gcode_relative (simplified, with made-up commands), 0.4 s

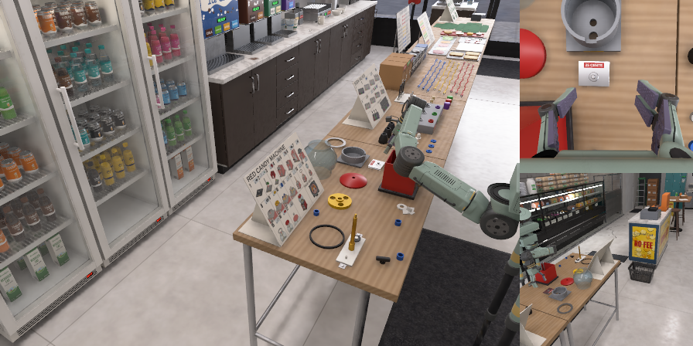R 701 -421 101, 33 0 -94, -4 -100 -1, 94. Base. Camera 411 1304 998, 43 -73 -53, -87 -49 -3

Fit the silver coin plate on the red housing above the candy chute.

G91 G1 X32.5 Y27.2 Z-21.1 A0.2 B15.7 C-0.9 S94.4
